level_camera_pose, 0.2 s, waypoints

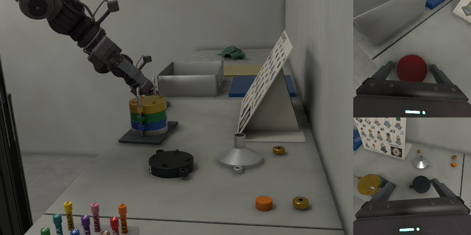R -107 201 1007, 68 71 18, 25 0 -97, 110. L -89 419 1559, 58 75 33, 50 0 -87, 103. Base. Camera 438, -2 30 95, 100 5 0
R473550502568571518525500403110 L478605640558575533550500413103 B500500500

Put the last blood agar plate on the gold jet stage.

L478605640558575533550500413099
